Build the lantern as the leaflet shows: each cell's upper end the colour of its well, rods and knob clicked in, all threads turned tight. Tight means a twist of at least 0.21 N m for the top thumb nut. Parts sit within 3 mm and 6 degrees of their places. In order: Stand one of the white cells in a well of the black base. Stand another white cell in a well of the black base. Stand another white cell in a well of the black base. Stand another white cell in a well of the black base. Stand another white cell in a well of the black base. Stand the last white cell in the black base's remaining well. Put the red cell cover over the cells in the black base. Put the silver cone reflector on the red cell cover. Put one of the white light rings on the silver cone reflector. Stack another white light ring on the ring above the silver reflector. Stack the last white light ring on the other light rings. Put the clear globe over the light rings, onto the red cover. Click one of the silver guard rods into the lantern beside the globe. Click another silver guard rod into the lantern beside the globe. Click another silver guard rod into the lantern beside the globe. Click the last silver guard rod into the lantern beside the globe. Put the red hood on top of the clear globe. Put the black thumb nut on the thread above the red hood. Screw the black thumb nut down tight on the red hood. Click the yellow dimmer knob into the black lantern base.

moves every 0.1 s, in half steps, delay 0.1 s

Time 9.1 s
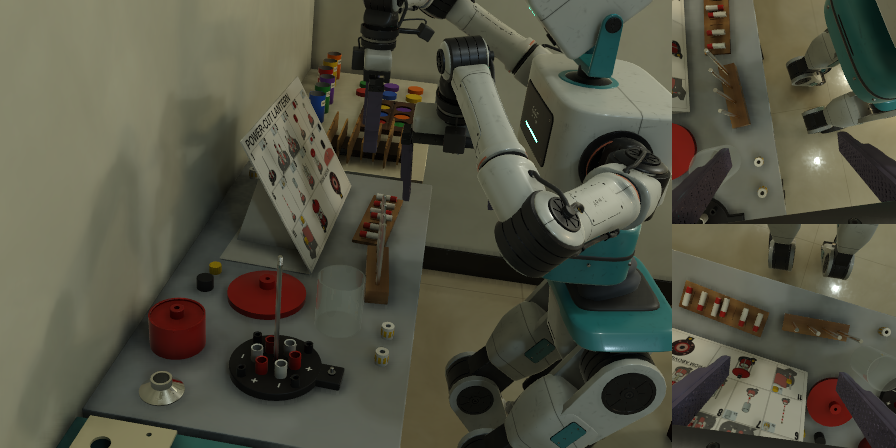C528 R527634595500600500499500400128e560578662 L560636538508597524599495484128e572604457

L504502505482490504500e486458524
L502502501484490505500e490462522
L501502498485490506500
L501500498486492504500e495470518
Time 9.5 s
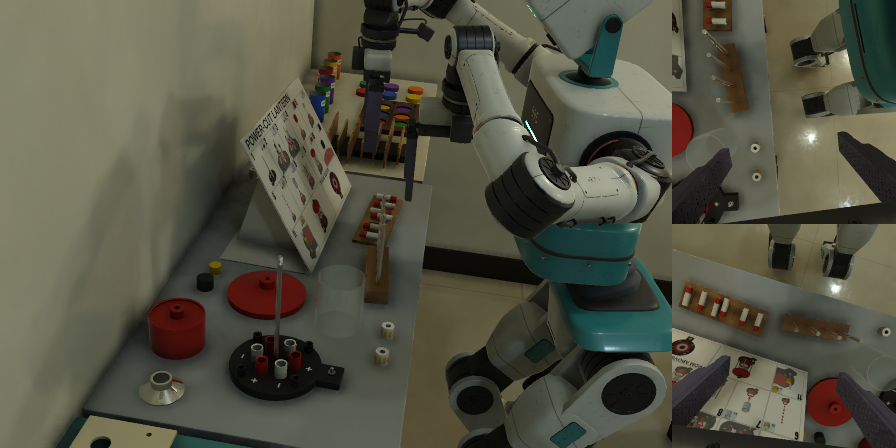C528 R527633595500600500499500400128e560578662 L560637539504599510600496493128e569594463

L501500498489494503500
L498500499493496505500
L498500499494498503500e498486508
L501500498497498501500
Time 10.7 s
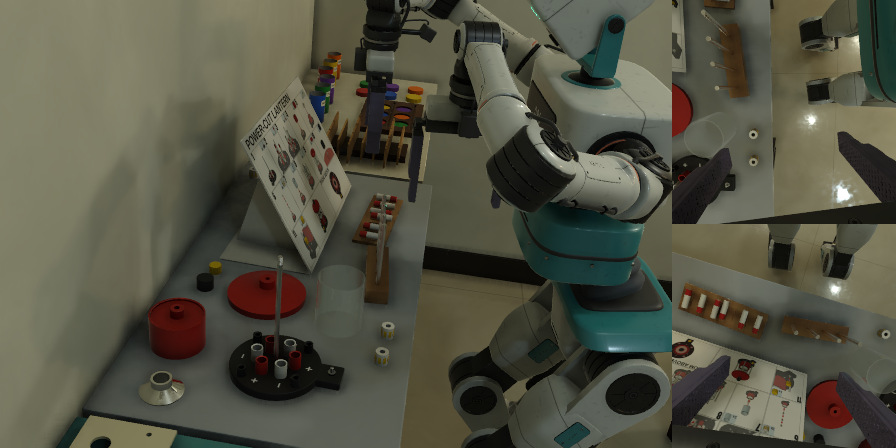C528 R530634595501600500499500400128e562578662 L563637539501600500600499499128e570588466

B453500500
B457500500
B468500500
B484500500
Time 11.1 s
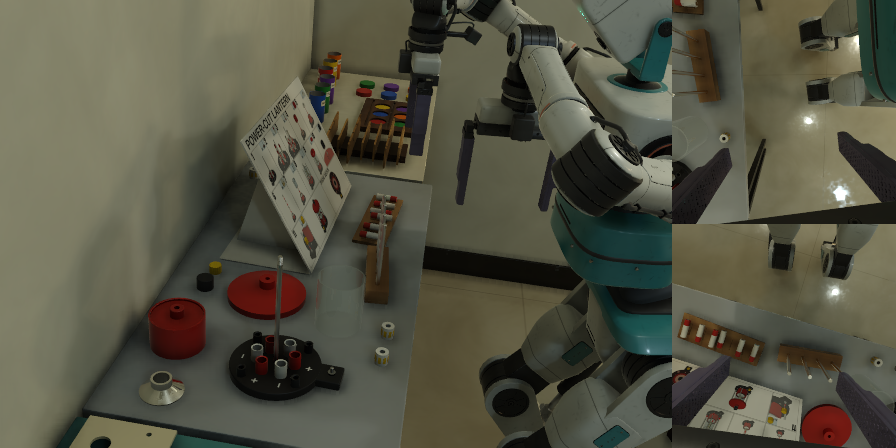C528 R550633595500600500499500400128e581578662 L583637539500600500600500499128e589588466

B498500494
B503500482
B502500467
B500500454
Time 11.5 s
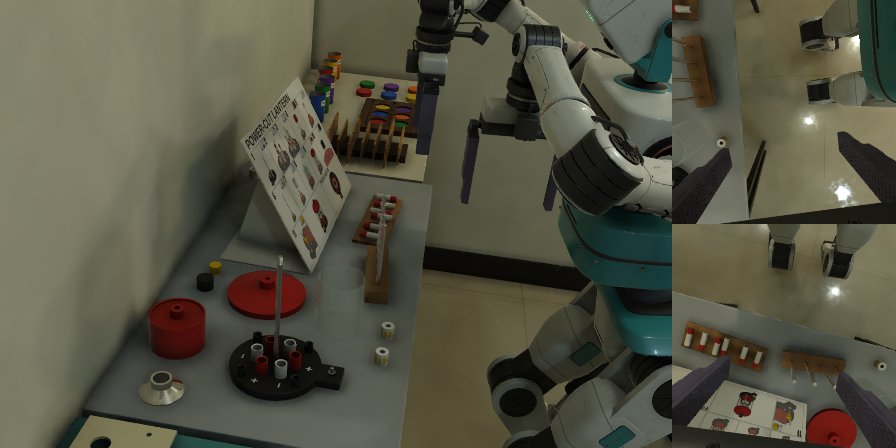C528 R552634599500600500495500400128e587578663 L583637541500600500600500495128e590588468

R503498504 L501500503 B499500443
B499500435
B500500430
B500500429
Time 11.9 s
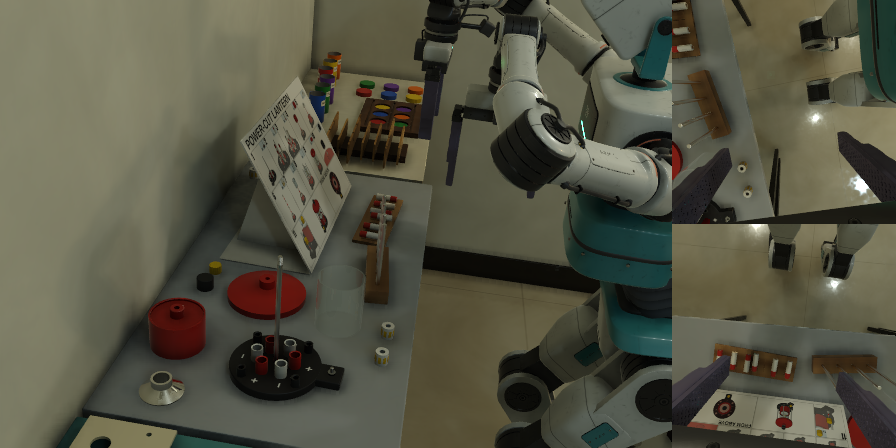C528 R559634618500600500477500403128e603578675 L579637556500600500597500477128e573588481

B500500432
B500500438
B500500447
B500500458
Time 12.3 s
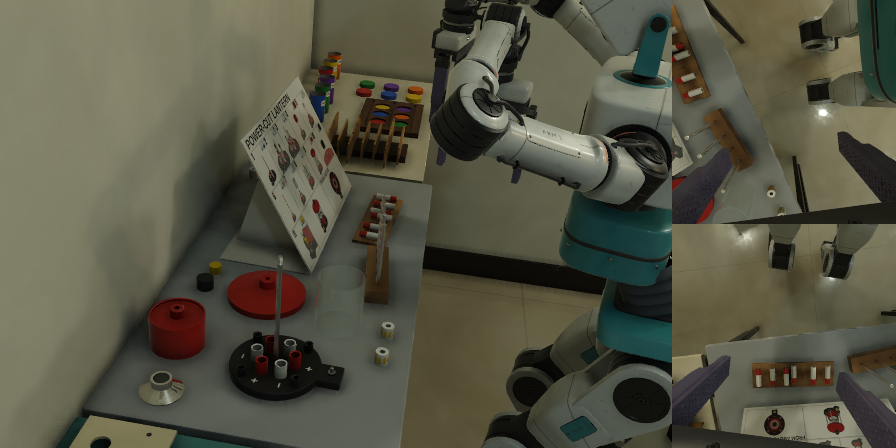C528 R570633638500600500458500409128e625578685 L577637573500600500591500458128e555588502

B500500472
R499500497 B500500486
R497500496 L499500497
hold
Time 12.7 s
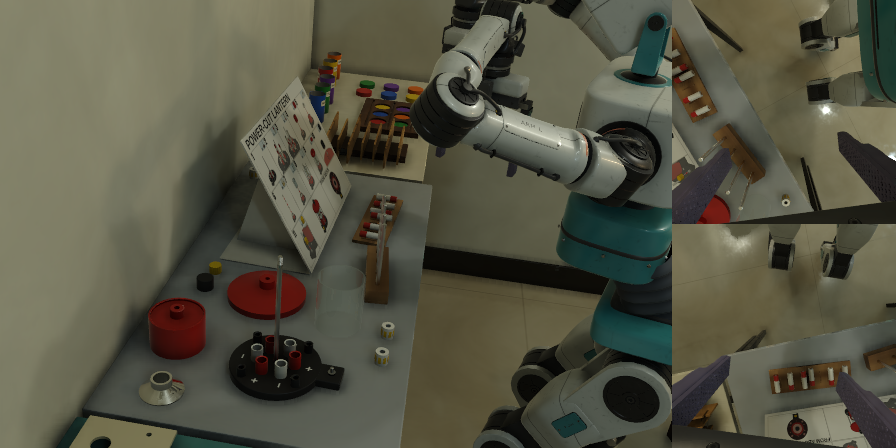C528 R575633644500600500451500413128e635578688 L577637579500600500587500451128e549588512

hold
hold
R488522498500514500460 L483510497497514501460
R472544493500530500460 L463522493494532503460
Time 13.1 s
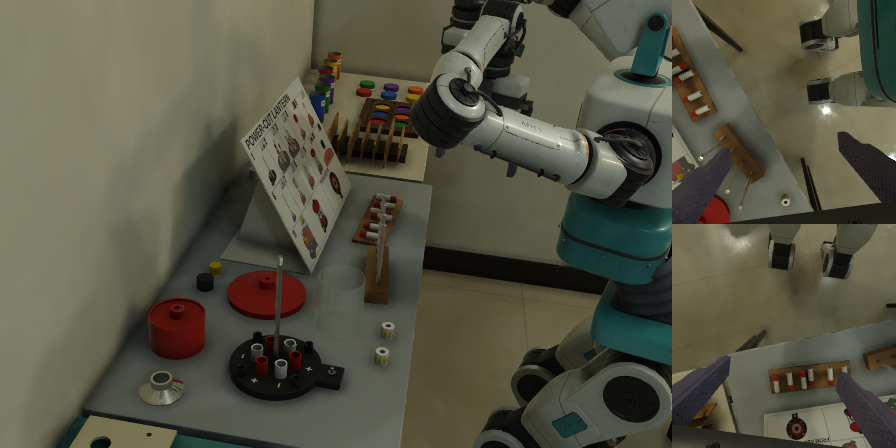C528 R574634644500600500450500413128e635578687 L576637579500600500587500450128e549588511

R459564491500544500460 L443532491492544507460e497516494
R453576490500554500460 L432534490490550510460e502502488
R450582486500556500460 L427532487490554515460e507492483
R448582487499556502476 L422530484489554517460e504500484
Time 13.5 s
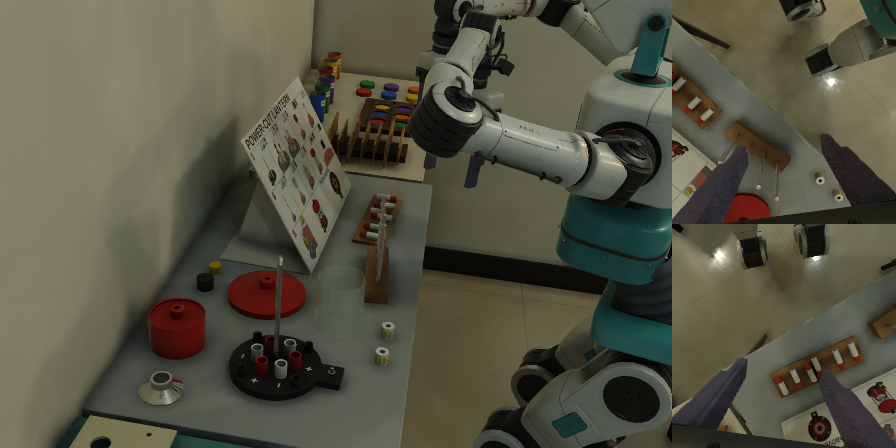C528 R565649642501600500423501436088e628582684 L563644577493600494565500424088e548591510

R448582487501558503500 L418526482488554521460e501512482
R449582490501558503500 L415524480488552525460e502518476
R449582488499558502500 L410516477490548531466
R449582488499558502500 L407510474492546535500
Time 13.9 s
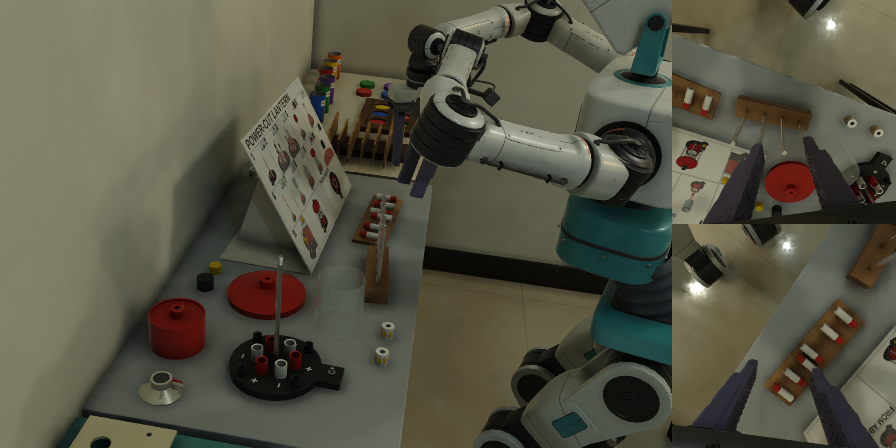C528 R554667639500600500403500475064e619590678 L545650573474596492530500404046e549593506

R449582488502556501500 L405504473494544540500
R452582487502552501500 L402498471496540544500
R465572492499538502500 L398488469499534547500
R480558496499520502500 L400480465502528549500
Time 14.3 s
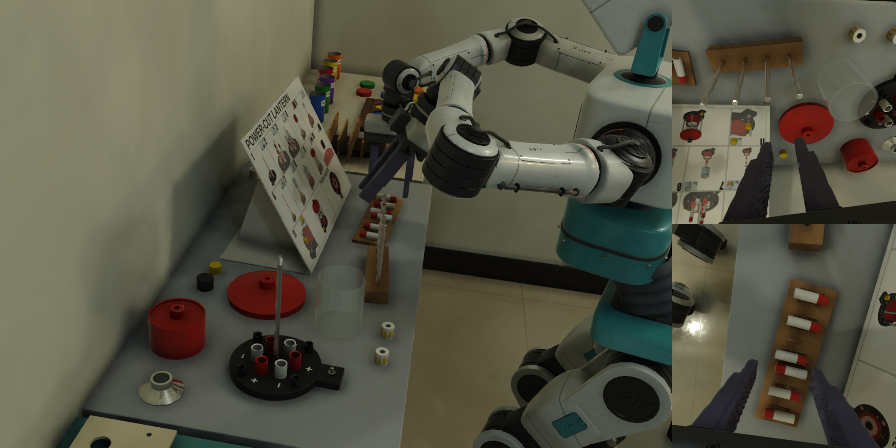C528 R543686637501600500401501516064e610601668 L523650567445583502498501400027e553599493

R492534498501508503500 L403474465506524551500
R498514499 L406470464508520552500
R500504500 L421472470507516545500
R499502502 L444478478507512533500
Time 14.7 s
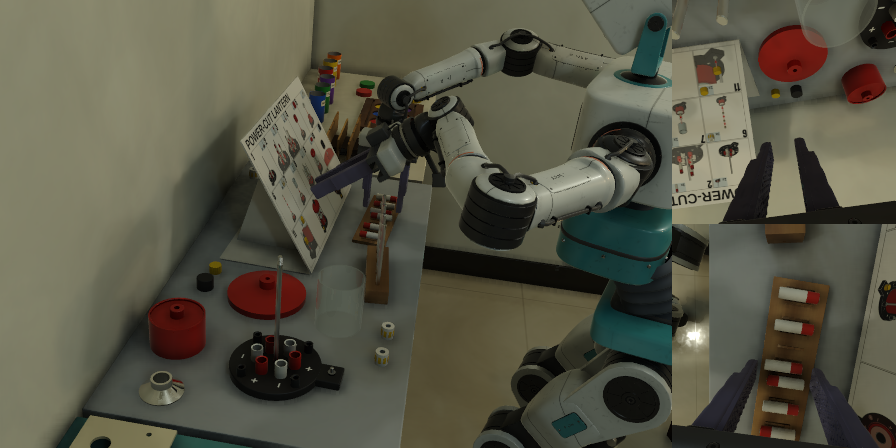C528 R541692636500600500403500522064e608606666 L502645559419557516481500402027e564608475

R499502502 L470488488504506518500
hold
hold
hold
R501512498
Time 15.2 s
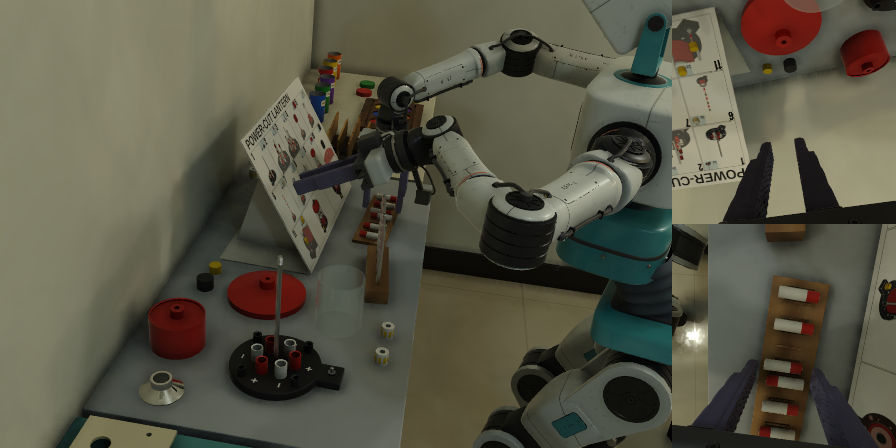C528 R541693637500600500402500522064e608607666 L496643557414547521476500403027e570611469

R502524497
R502528497
R501522498500500500460
R500512500500500500460
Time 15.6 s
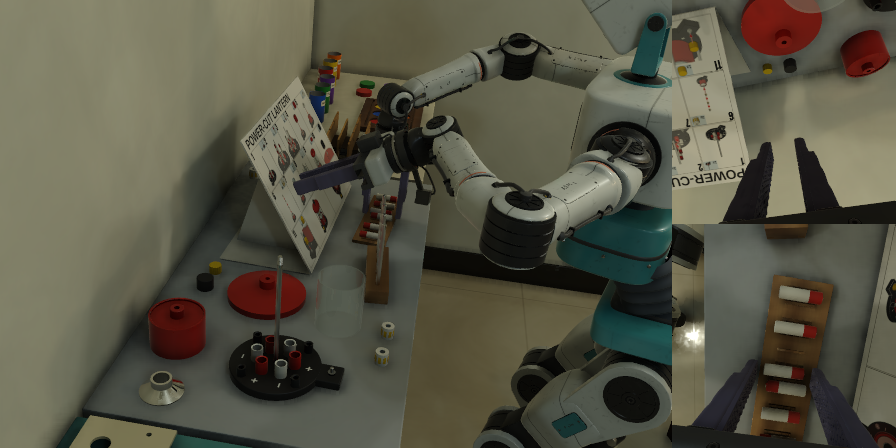C528 R542697636500600500402500522064e608609665 L497643557414547521477500403027e570611469

R500504500500500500460
R500502500500500500460
R500500500500500500490
R500500500500500500490
R500498500500500500490
R500478500
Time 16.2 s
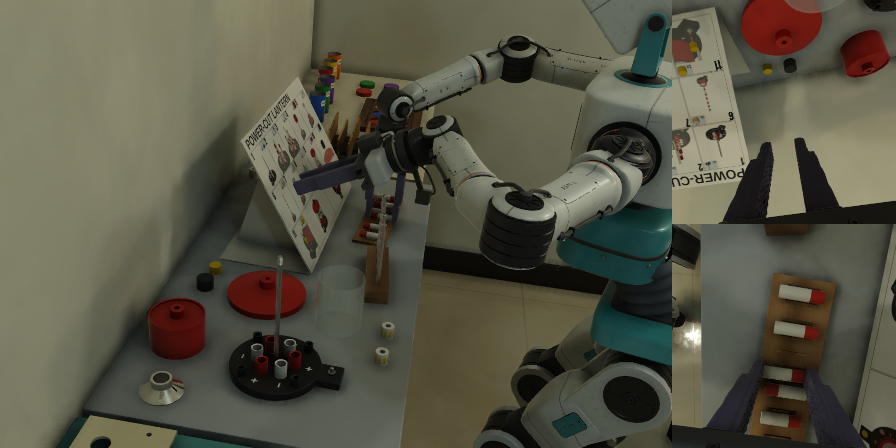C528 R542698636500600500402500522049e608610665 L497643557414547521477500403027e570611470

R498460499500506500500
R498462499500528500500e500470496
R499478497498552499500
R497490496498574499500
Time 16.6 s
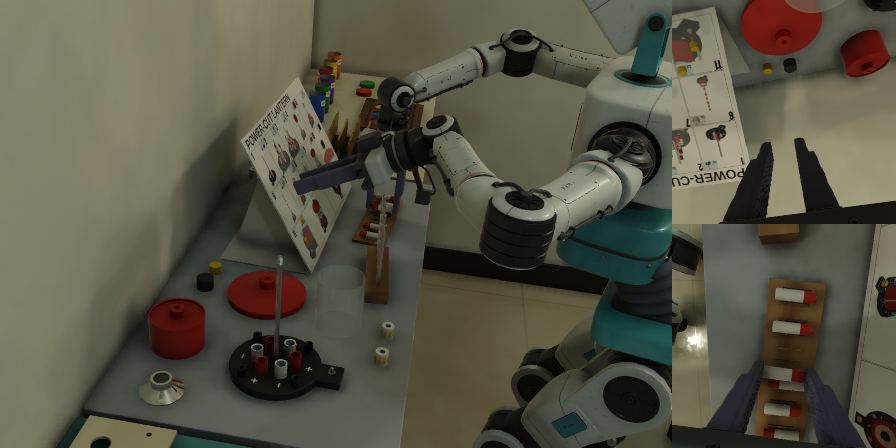C528 R541692636500600500405500531049e608605665 L497643557414547521477500403027e570611470

R498498499500588500500
R497500496502594501500
R497500496500596500500
R497500498500596500500
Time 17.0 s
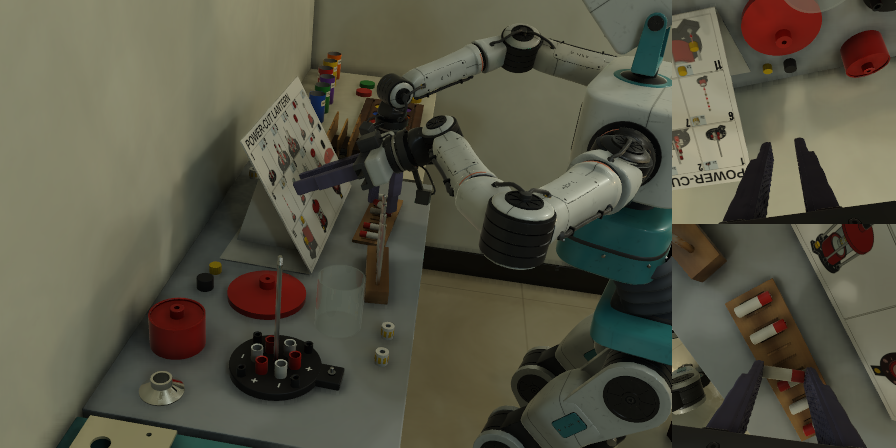C528 R541691635500600500442500581049e608603664 L497643557414547521477500403027e570611470

R497500496500594500500
R498500495500594500500
R497500496500596500500
R497498498500596500500e498486487
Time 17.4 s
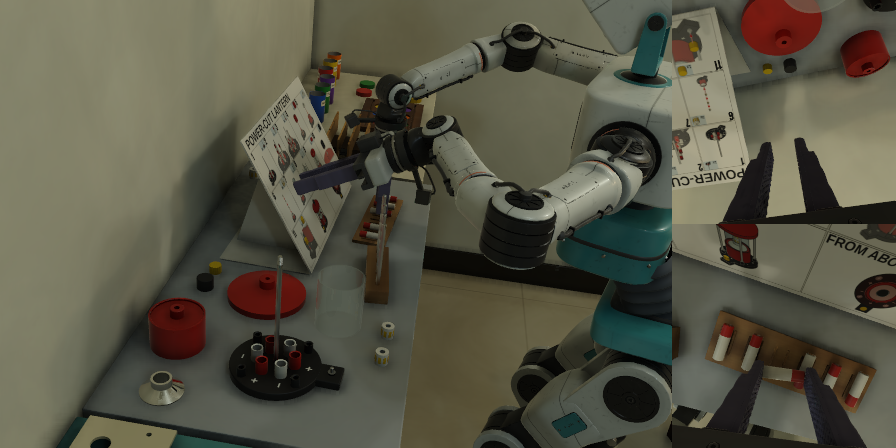C528 R540691634500600500511500599049e607602662 L497643557414547521477500403027e570611470

R497500498500596500500
R496500495500596500500
R497500496500596500500
R497500496500596500500e498500495
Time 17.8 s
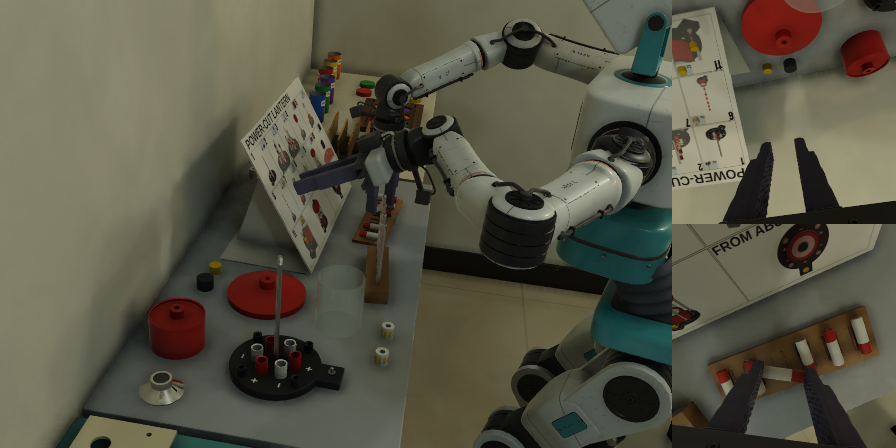C528 R540691634500600500575500566049e606600659 L497643557414547521477500403027e570611470

R498500495500594500500
R497502496500588500500
R497504498500578500500e497504496
R498518499500552500500e496520503
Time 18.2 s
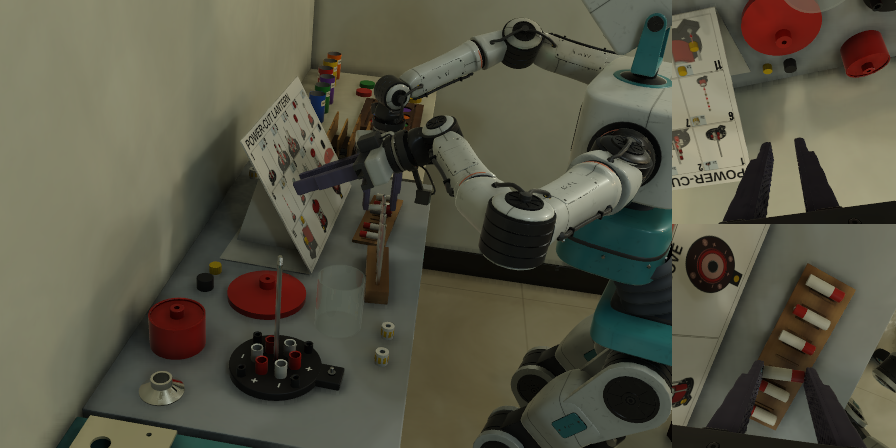C528 R539691633500600500600500502049e606599658 L497643557414547521477500403027e570611470

R500534500500524500500e495528502
R500536500500508500500
R501528498
R500514500
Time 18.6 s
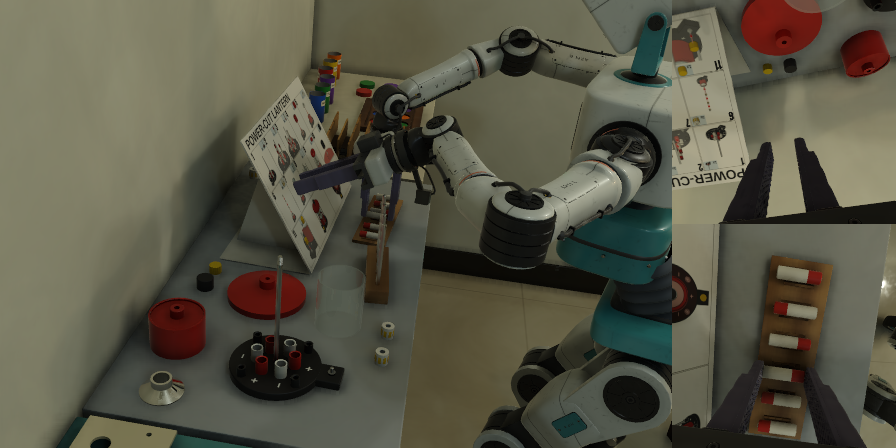C528 R539697633500600500597500477049e605604658 L497643557414547521477500403027e570611470

hold
hold
R500500500
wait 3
R500500500500500500510
R500500500500500500509
hold
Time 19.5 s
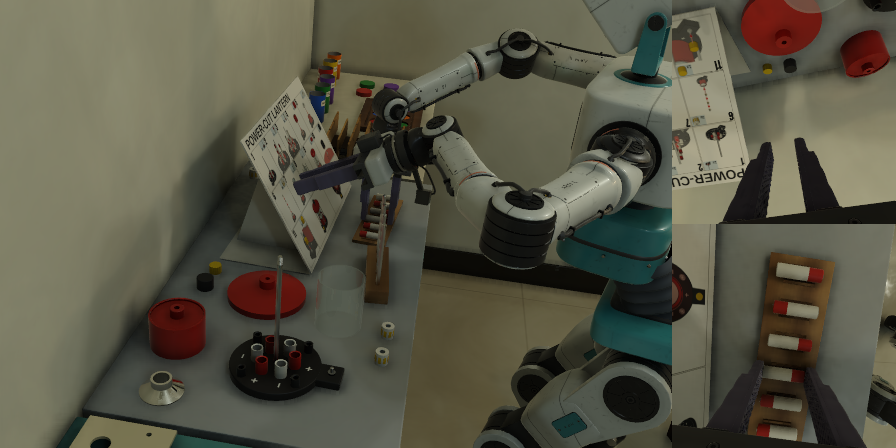C528 R539698632500600500597500477049e605605657 L497643557414547521477500403027e570611470

hold
L499500502
R499484502 L509508517499500497500
R502462505 L521520537498498492500
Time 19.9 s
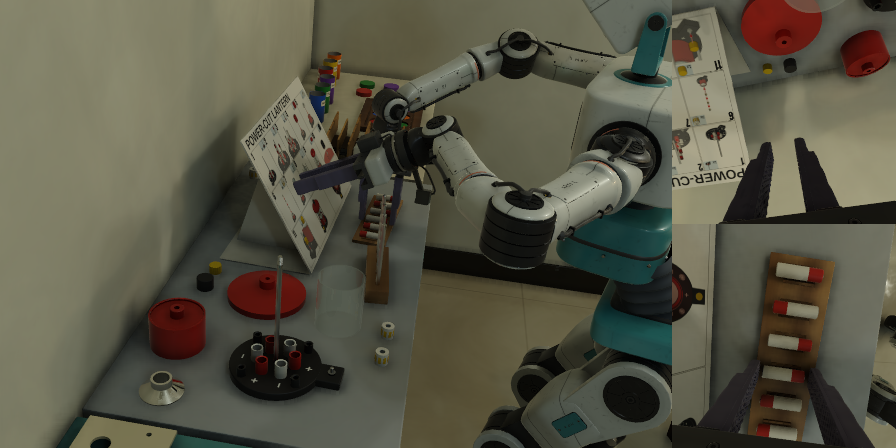C528 R539698632500600500597500477058e605605657 L496643557414547521477500403027e570611470

R508454523 L532532561497498485500
R515456543 L541542578496498482500
R522454563 L547548588495498481500
R529450580 L548548591496498479500e435482608
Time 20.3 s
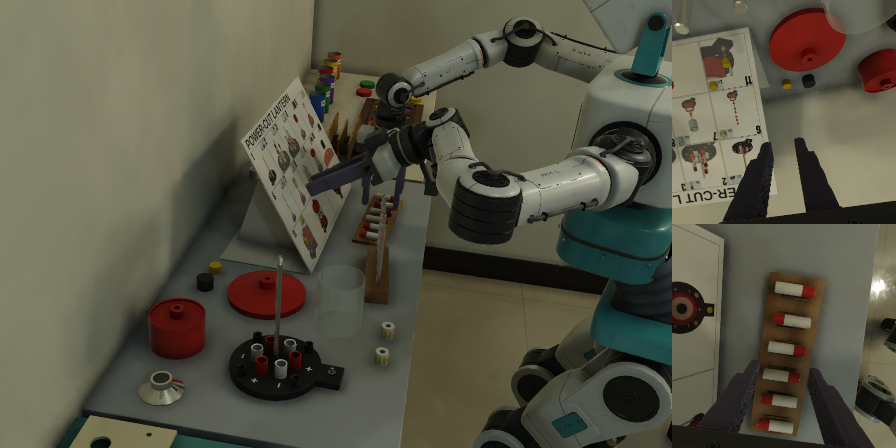C528 R541689638499600500597501477058e608598662 L503649569419556519478500403027e559608482

R531448588 L551548590496498482500e445488607
R533448589 L552546588497498485500
R533448589 L552550588497500485500
R532448591 L552550588499500486500
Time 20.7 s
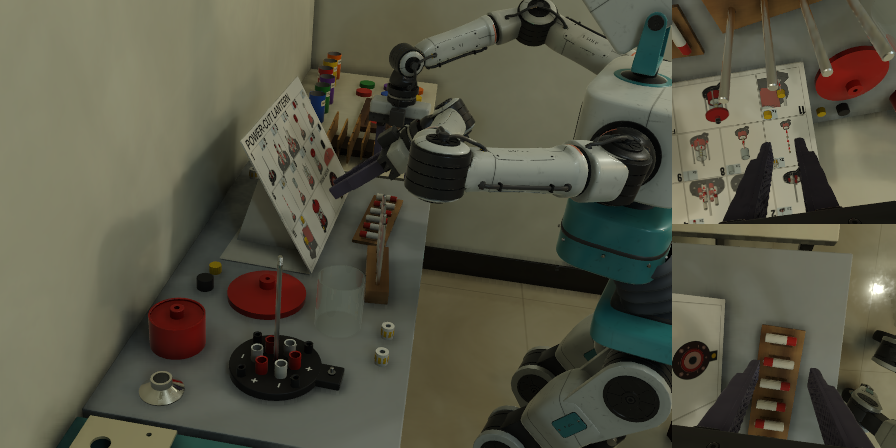C528 R547678656499600500597501477058e617590676 L514660589427567515480500402027e546607506

R532448591 L552548588500502488500
R533448589 L553548586498502492500
R533448589 L554550585499502493500
R532448591 L555550586499504493500
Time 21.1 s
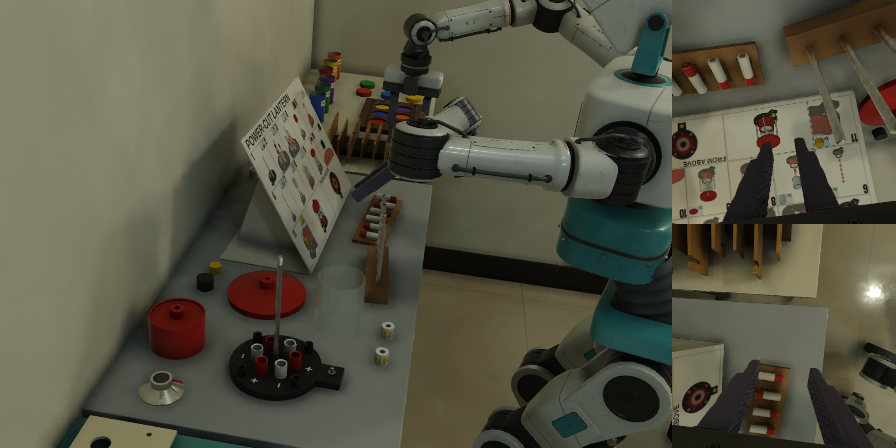C528 R555666676499600500597501477058e628585686 L526671608433573514479500402027e543611530

R530448590 L554548585
R531448588 L549548580500504496500
R531448588 L538550560500504496500
R530450585 L524550536
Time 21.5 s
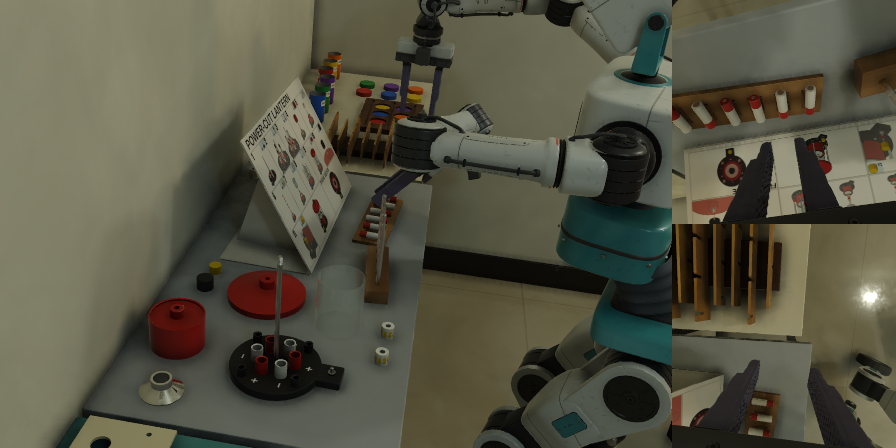C528 R562655696499600500597500477058e637583692 L538682627436576514478500403027e546618552

R525458571 L511536517501502498500
R520468555 L503518506
R512482532
L500504500
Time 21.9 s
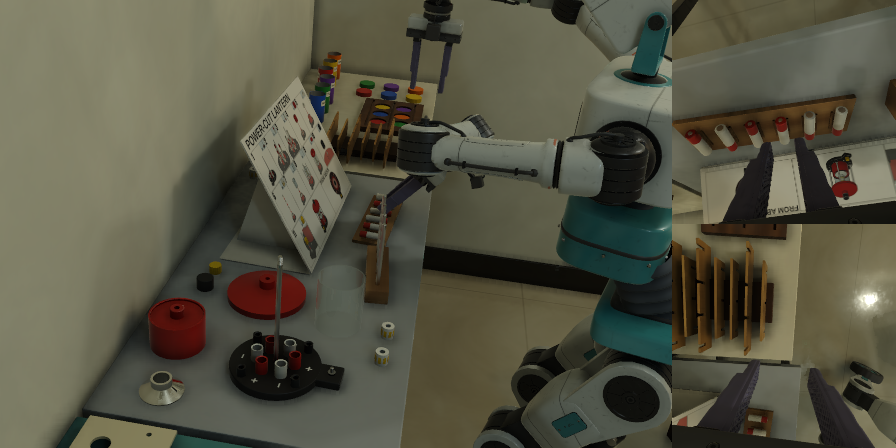C528 R568645712500600499597500477058e641582694 L541690632438577515477500403027e549622557

hold
hold
hold
L498512499
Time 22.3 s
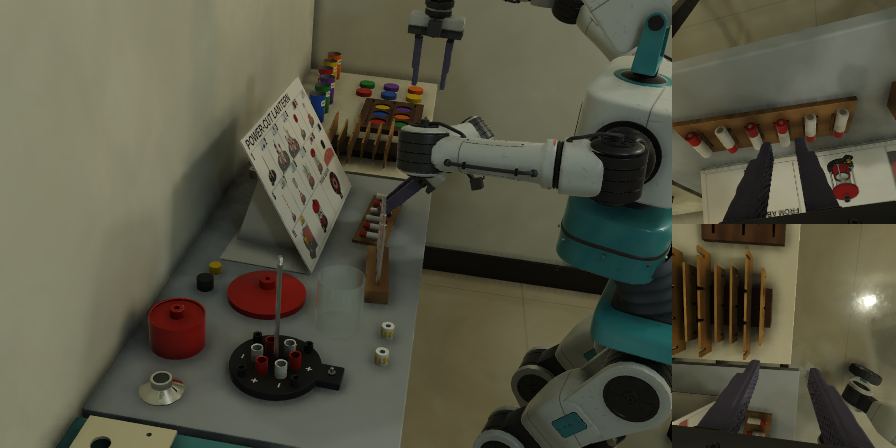C528 R568645713500600500597500477058e641582694 L541690632438577515476500403027e549622557

L499526497
L499528497
L500522500500500500473
L502514501
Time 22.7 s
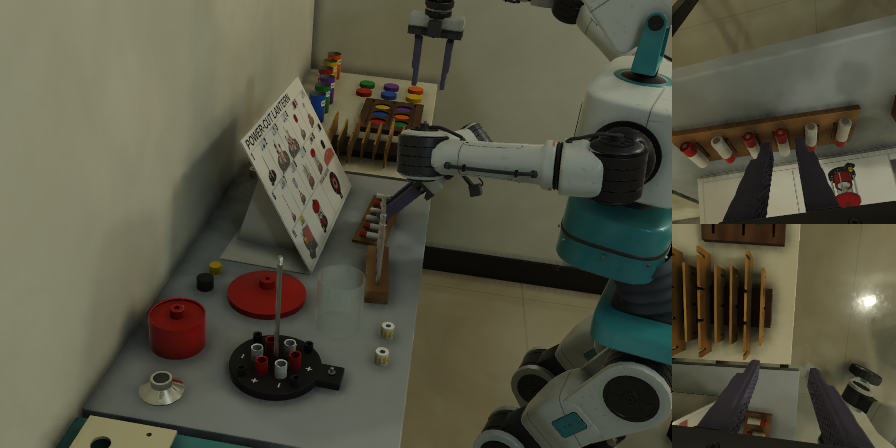C528 R568645713500600500597500477058e641582694 L541695632438577515476500403027e549624557

hold
hold
hold
hold
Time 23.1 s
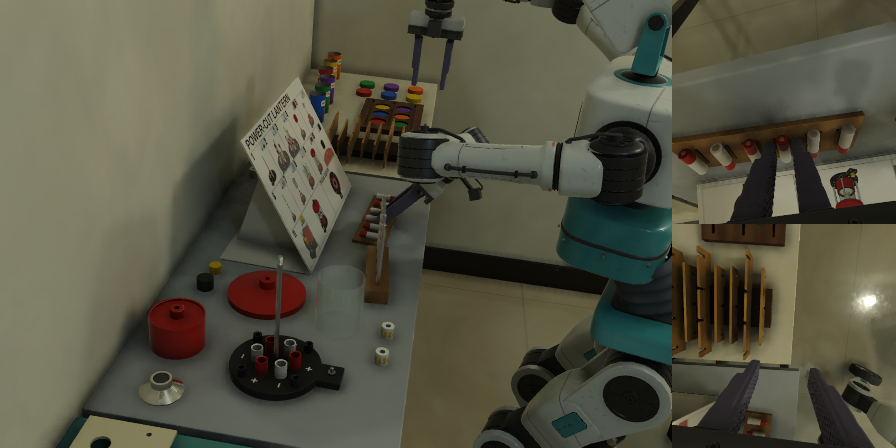C528 R568645713500600500597500477058e641582694 L541696632438577515476500403013e549625557

L498496499
L497474496
L496452491500498500500
L488436473499492497500
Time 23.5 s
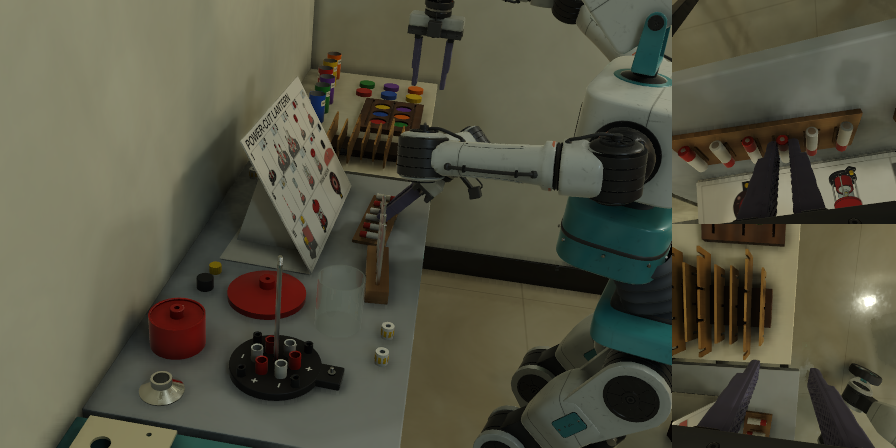C528 R568645713500600500597500477058e641582694 L541694631438577515476500403012e549624557

L476430448497488496500
L469428432498486495500
L466430426499484493500
L465430423499482493500
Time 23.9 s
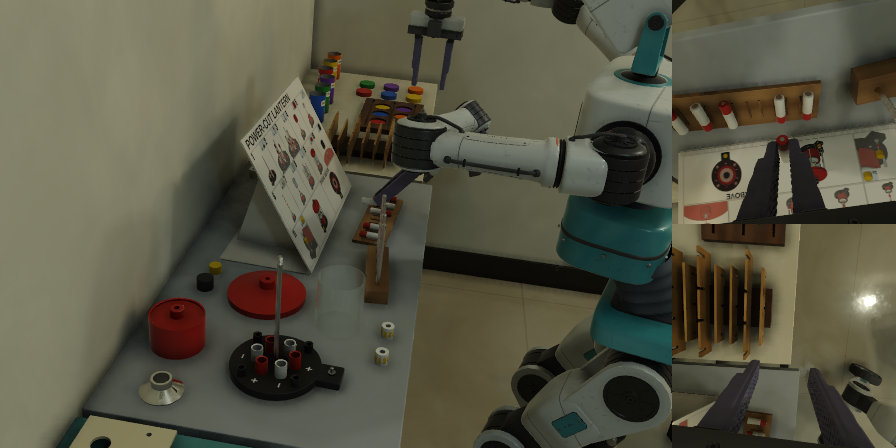C528 R568645713500600500597500477058e641582694 L536679621439579510484500401012e545615548

L466430422497482494500
L469434419499480490500
L473440412499476486500e502454426
L477450405499470481500e507458426
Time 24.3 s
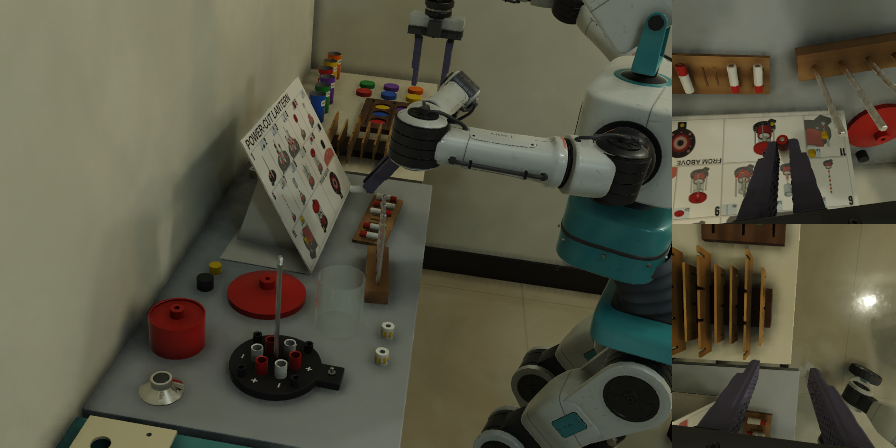C528 R568645713500600500597500477058e641582694 L529664604443582502497501400012e543607531

L482458401502464476500e512464424
L488472397505458471500e517472420
Re497494494 L495482397507456467500e516490417
L502492401512456466500e522508419
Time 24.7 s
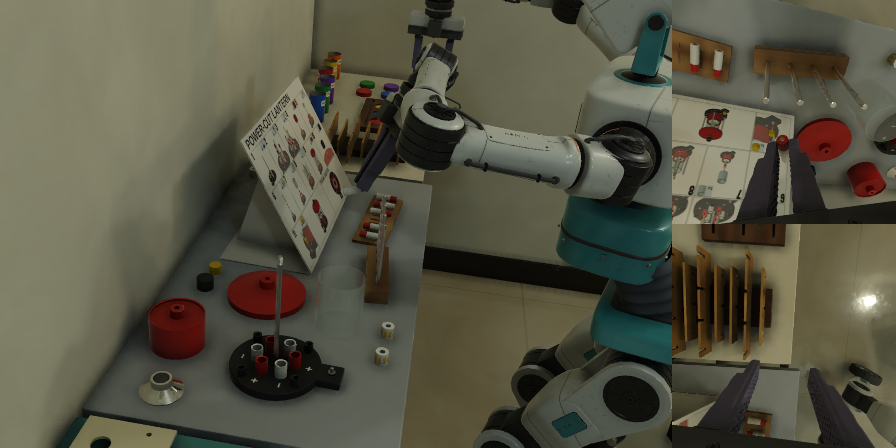C528 R568645713500600500597500477058e641582694 L525655582460591491524501403012e545599514

L506500407514456467500e527516414
L509510414517456469500
L512514417520456468500
L513516418524458470500
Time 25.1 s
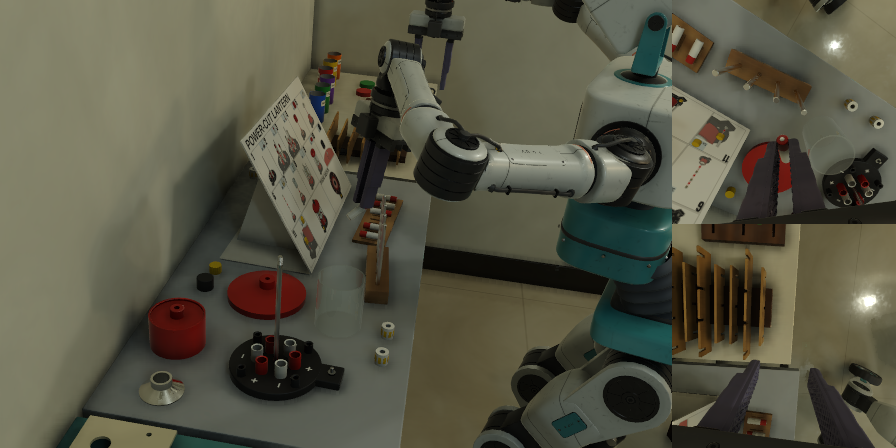C528 R568645713500600500597500477058e641581694 L526654561488599493555501416012e551602494

L514516421524458472500
L514516421527456476500
L511516422529456477500
L511514422531458481500
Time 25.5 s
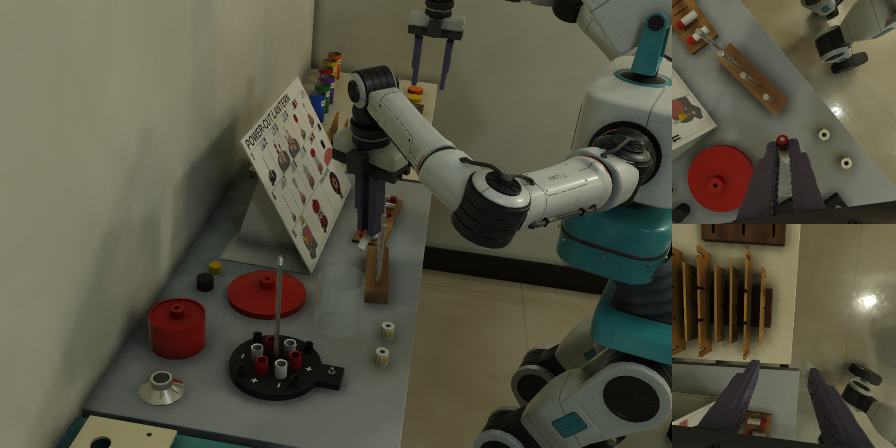C528 R568645713500600500597500477058e641581694 L529658544509599513579501439012e564609475

L511514422532458483500
L510516421533458486500
L505516421534456489500
L497516423534456492500
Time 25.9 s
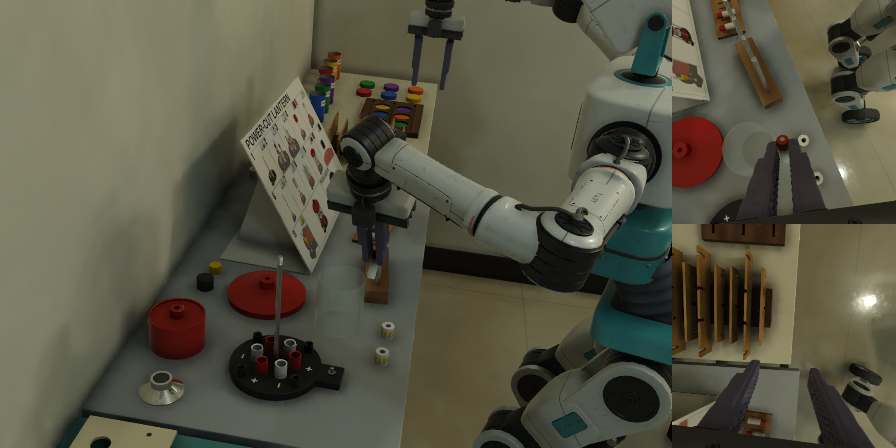C528 R568645713500600500597500477058e641581694 L531661526513590541595500468012e585613459

L486518426534454496500
L470520431530452499500
L454520435527450501500e549514490
L431524443520450504500e523520496
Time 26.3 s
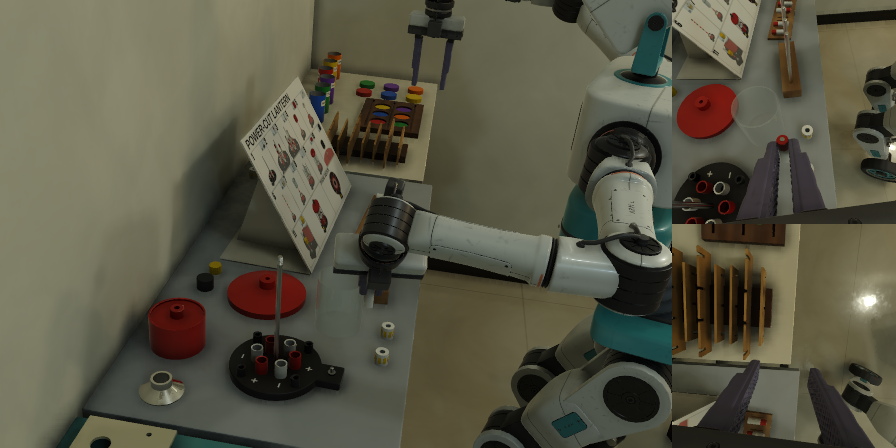C528 R568645713500600500597500477058e641581694 L528665510497576565600500504012e604615453

L410526452515450506500
L400524463509454505500
L395524471503458502500
L397524479502462501500
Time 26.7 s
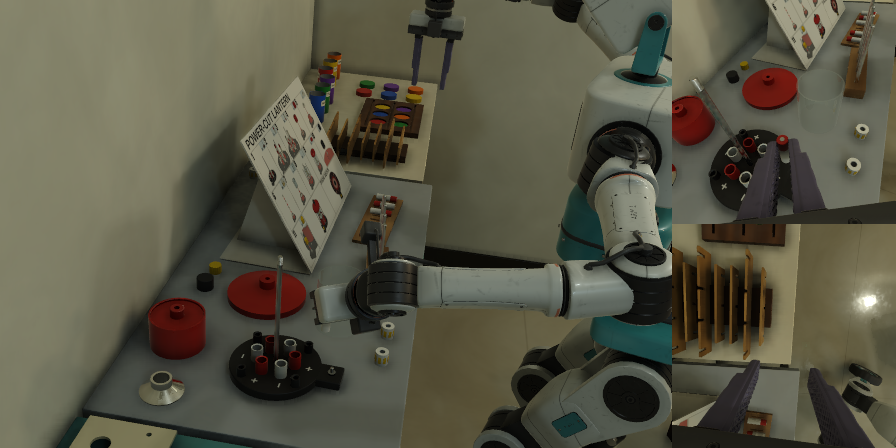C528 R568644713500600500597500477058e641581694 L510670499470566569592500540012e604617453

L408526484501466503500
L435532489501474503500
L463538496501486503500
L484528500499494502500
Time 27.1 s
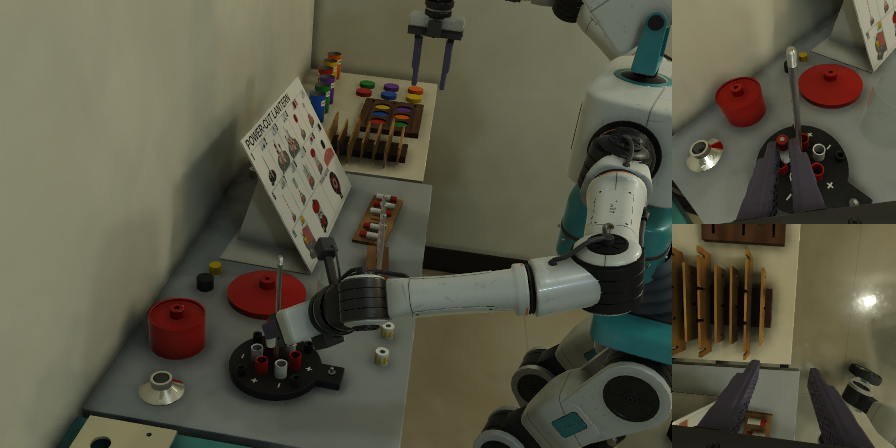C528 R568645713500600500597500477058e641581694 L490677494453565560579500561012e595616455

L495512502
L501504503
hold
L500502500
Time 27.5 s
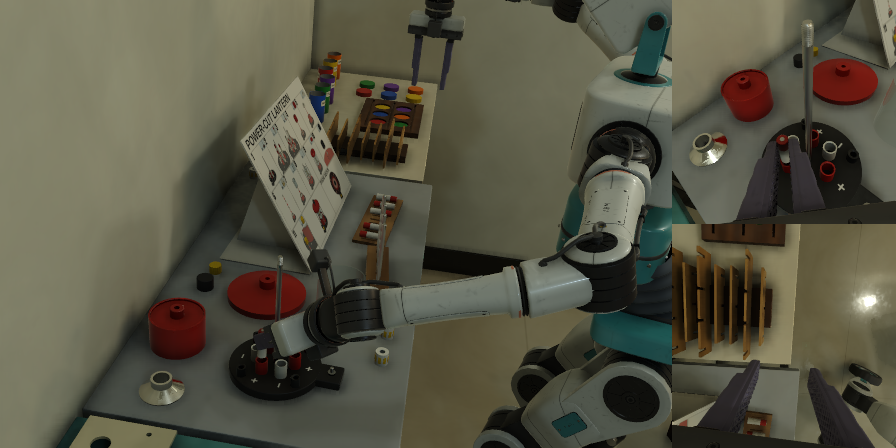C528 R568645713500600500597500477058e641581694 L488681494451565559577500564012e594616456

hold
hold
hold
L498508503503500499500
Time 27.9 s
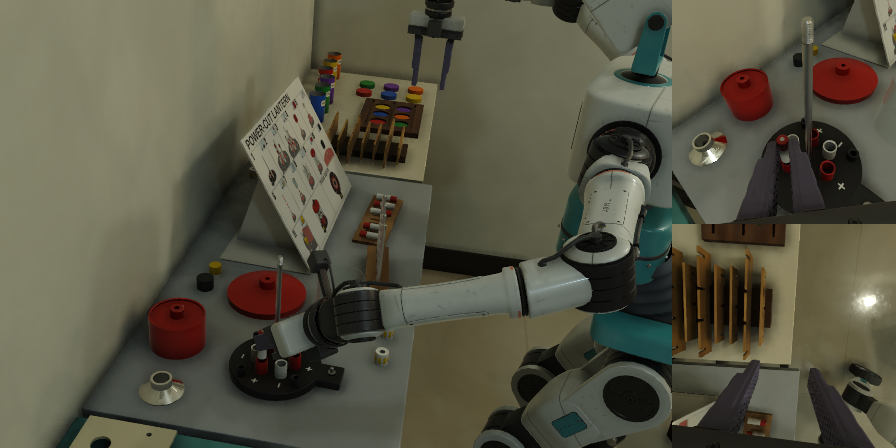C528 R568645713500600500597500477058e641581694 L488681494451565559577500564012e593616456

L498516503505500498500
L499522502
L500524500
L499526502
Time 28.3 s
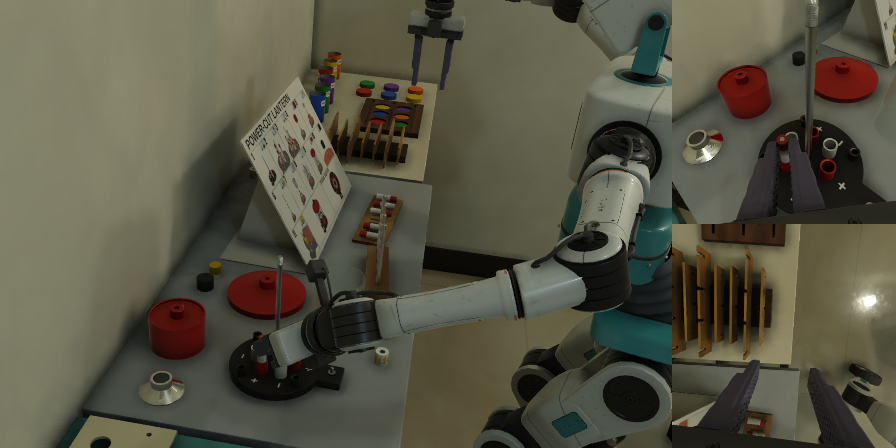C528 R568645713500600500597500477058e641581694 L488685495452564560577498564012e592617456

L500524500
L500514500
L500504500
hold
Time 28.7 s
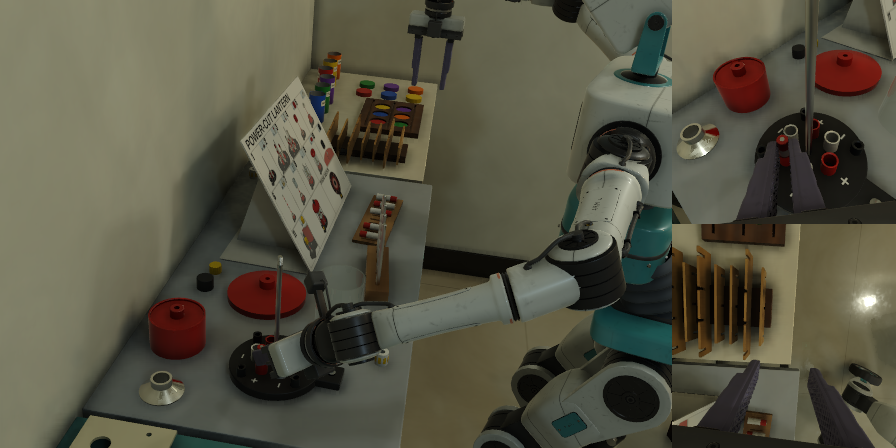C528 R568645713500600500597500477058e641581694 L488689495452564560577498564012e590617457

hold
L500502500500500500510
L500502500500500500507
hold
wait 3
